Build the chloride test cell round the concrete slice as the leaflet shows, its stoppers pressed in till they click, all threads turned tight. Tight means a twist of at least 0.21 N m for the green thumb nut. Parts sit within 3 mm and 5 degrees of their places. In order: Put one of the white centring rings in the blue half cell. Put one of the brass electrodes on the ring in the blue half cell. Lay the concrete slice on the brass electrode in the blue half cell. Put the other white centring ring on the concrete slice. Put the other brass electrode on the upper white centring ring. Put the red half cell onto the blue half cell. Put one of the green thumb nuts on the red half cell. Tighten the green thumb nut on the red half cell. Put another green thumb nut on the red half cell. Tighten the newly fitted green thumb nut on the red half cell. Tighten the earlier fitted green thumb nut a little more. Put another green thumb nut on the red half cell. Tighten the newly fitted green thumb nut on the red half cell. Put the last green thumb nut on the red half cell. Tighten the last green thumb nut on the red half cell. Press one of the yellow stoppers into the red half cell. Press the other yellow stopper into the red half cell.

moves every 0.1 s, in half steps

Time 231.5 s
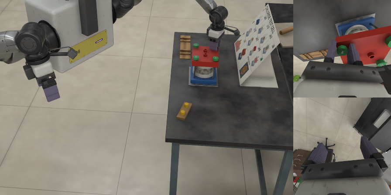C538 R426703509514599496545489411094e340675516 L588790719500600500460500408033e526699749

L500500500500388500500
L500500500500388500500e499506502
L500500500500388500500
L500500500500390500500
L500500500500390500500
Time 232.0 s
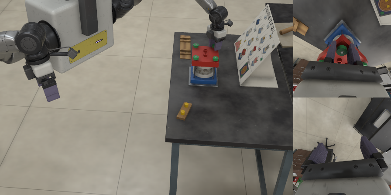C538 R426703509514599496545490411094e340675516 L588791719500600500559500419033e526699749

L500500500500388500500
L500500500500388500500
L500500500500390500500
L500500500500390500500
L500498500500394500500e499504502
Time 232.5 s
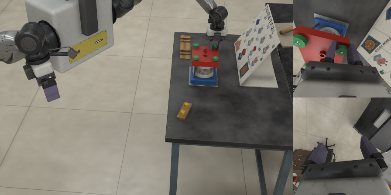C538 R426703509514599496545489411094e340675516 L588791719500600500599500510033e527698748

L500500500499404502500
L500500500500430500500
L500500500500468500500
L500500500500492500500
hold
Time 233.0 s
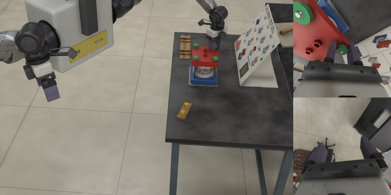C538 R426703509514599496545489411094e340675516 L588790719500600500581500558033e527698748

L500500500500500500484
hold
hold
hold
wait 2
L502500501500520500500
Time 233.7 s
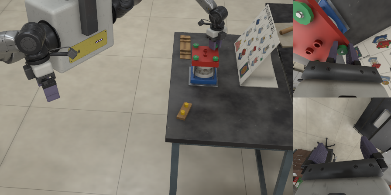C538 R426703508514599496545489411094e340675516 L588790719500600500581500558026e527698748

L502500501500554500500
L502500501500584500500
L502500501500602500500
L502500501500610500500
L502500501500612500500
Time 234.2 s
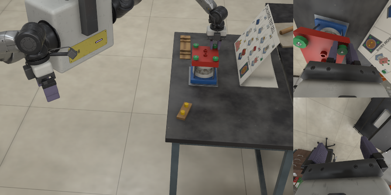C538 R426703508514599496545490411094e340675516 L587790719500600500599500486026e527698748

L502500501500612500500e499506502
L502500501500612500500
L502500501500614500500
L502500501500614500500
L502500501500612500500
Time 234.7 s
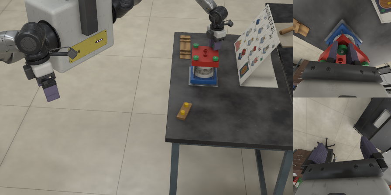C538 R426703509514599496545489411094e340675516 L587790719500600500547500412026e526699749

L503500499500612500500
L503500499500612500500
L503500499500612500500e499508502
L503500499500614500500
L503500499498614499500
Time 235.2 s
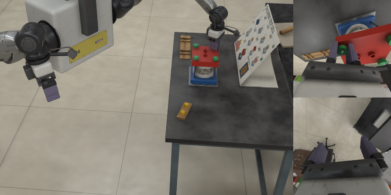C538 R426703509514599496545490411094e340675516 L588791719500600500439500421026e526699749

L502500501498612499500
L502500501500610500500
L502500501500610500500
L502500501500612500500
L502500501500612500500e499506502
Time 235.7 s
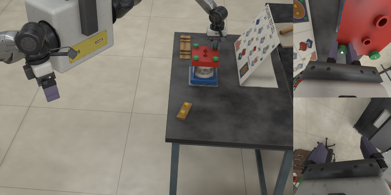C538 R426703508514599496545489411094e340675516 L587791719500600500401500513025e526699749

L502500501500612500500
L502500501500612500500
L502500501500610500500
L502500501500610500500
L502500501500612500500
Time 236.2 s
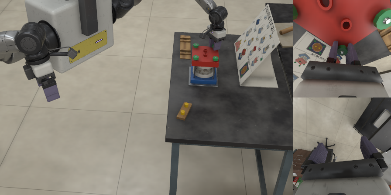C538 R426703509514599496545490411094e340675516 L587791719500600500461500592025e526699749

L502500501500606500500
L503500499500596500500e499508502
L503500499500570500500
L503500499500532500500
L503500499500508500500
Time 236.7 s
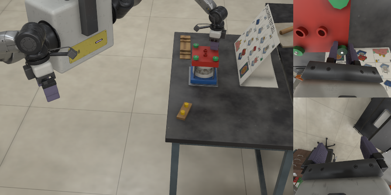C538 R426703509514599496545490411094e340675516 L587791719500600500532500595025e526700749

hold
hold
L503500499500498500510
L503500499500498500508
hold
hold
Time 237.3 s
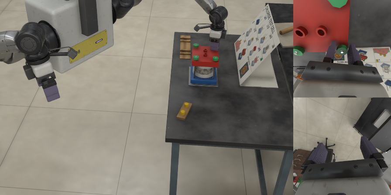C538 R426703509514599496545489411094e340675516 L588791719500600500532500595035e526700749

L500500500500480500500
L500500500500446500500
L500500500500418500500
L500500500500400500500
L499502502500390500500
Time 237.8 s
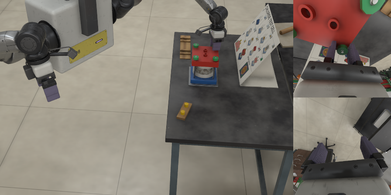C538 R426703509514599496545489411094e340675516 L588791719500600500477500597033e526700749

L500500500500388500500
L500500500500390500500
L500500500500390500500e499504502
L500500500500388500500
L500500500500388500500
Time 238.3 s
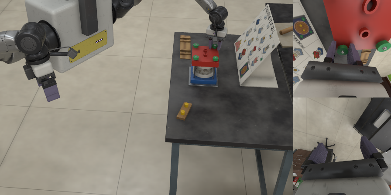C538 R426703509514599496545489411094e340675516 L588791719501600500404501529033e526700749

L498500499499390502500
L500500500500390500500
L500500500500388500500
L500500500500388500500
L500500500500388500500e495506504
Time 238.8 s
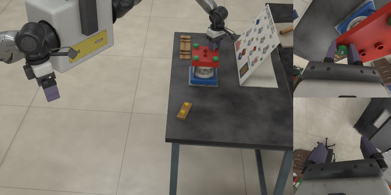C538 R426703509514599496545490411094e340675516 L588791719500600500427500432033e527699748

L500500500500390500500
L500500500500390500500
L500500500500388500500
L500500500500388500500
L500500500500390500500
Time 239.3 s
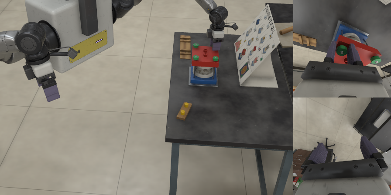C538 R426703509514599496545489411094e340675516 L588791719500600500522500402033e526699749

L500500500500390500500
L500500500500388500500
L500500500500388500500
L500500500500390500500
L500500500500390500500e499506502
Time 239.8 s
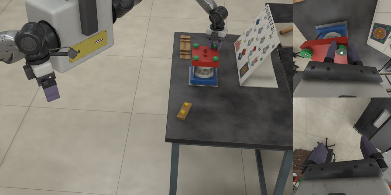C538 R426703509514599496545489411094e340675516 L588791719500600500595500469033e527698748

L500500500500388500500
L500500500500394500500
L500500500500404500500
L500500500500430500500
L500500500500468500500
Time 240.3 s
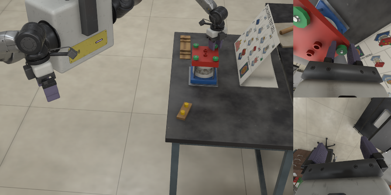C538 R426703509514599496545489411094e340675516 L588791719500600500583500555033e527699748

hold
L500500500500500500500
L500500500500500500483
hold
hold
hold
